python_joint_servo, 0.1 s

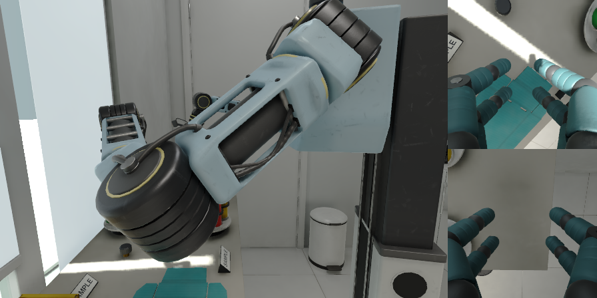R joints 30 61 -29 108 63 -86 106, 501 -329 193, 28 6 -96, 24 -97 0, 57, tips 19 -37 131, 19 37 131, -19 36 131, -19 -36 131. L joints 43 38 -51 109 -116 90 -72, 447 105 160, 4 -27 -96, -59 -78 19, 24, tips 19 20 131, 19 -20 131, -19 -20 131, -19 20 131. Torso joints 761. Base. Camera 119 615 411, 24 -95 -19, -97 -24 -2
right.servo_j([0.523, 1.065, -0.500, 1.882, 1.092, -1.493, 1.843])
right.gripper.move(0.057)
right.move_thumb(0.019, -0.037, 0.131)
right.move_index(0.019, 0.037, 0.131)
right.move_middle(-0.019, 0.036, 0.131)
right.move_ring(-0.019, -0.036, 0.131)
left.servo_j([0.747, 0.671, -0.896, 1.894, -2.017, 1.577, -1.253])
left.gripper.move(0.024)
left.move_thumb(0.019, 0.020, 0.131)
left.move_index(0.019, -0.020, 0.131)
left.move_middle(-0.019, -0.020, 0.131)
left.move_ring(-0.019, 0.020, 0.131)
torso.move(0.761)
base.move(0.000, 0.000, 0.000)

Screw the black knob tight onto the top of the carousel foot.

right.servo_j([0.522, 1.066, -0.499, 1.881, 1.093, -1.491, 1.842])
left.servo_j([0.796, 0.540, -0.962, 1.697, -2.061, 1.570, -0.728])
left.move_thumb(0.019, 0.020, 0.132)
